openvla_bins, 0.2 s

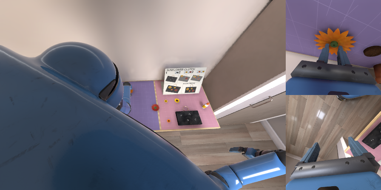R 618 392 603, 0 50 87, -71 -61 35, 94. L -173 -66 1116, -9 10 99, -98 19 -11, 29. Base. Head 45 60. Camera 954, 0 -50 -87

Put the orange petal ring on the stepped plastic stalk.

128 128 128 128 128 128 255 128 128 128 128 128 128 1 128 128 128 128 128
